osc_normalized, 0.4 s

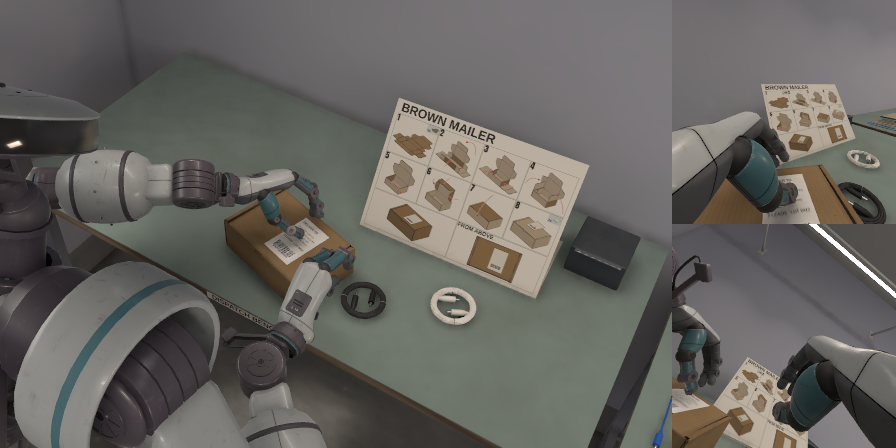R 552 -172 977, 89 -3 -46, 46 -2 89, 21, tips 22 37 153, 30 79 155, 6 78 154. L 681 -22 918, 17 -61 -77, -94 14 -32, 37, tips 23 -29 153, 29 -87 154, 6 -87 154. Base. Camera -244 -621 2053, 60 34 -72, 53 -85 3

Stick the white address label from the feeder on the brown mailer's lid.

[0.000, 0.000, 0.000, 0.000, 0.000, 0.000, 0.65, 0.000, 0.000, 0.000, 0.000, 0.000, 0.000, 0.000, 0.000, 0.000, -0.071, 0.025, -0.111, 0.000, 0.000, 0.000, 0.37, -0.006, 0.001, 0.000, 0.000, 0.000, 0.000, 0.000, 0.000, 0.000, 0.000, 0.000, 0.000]
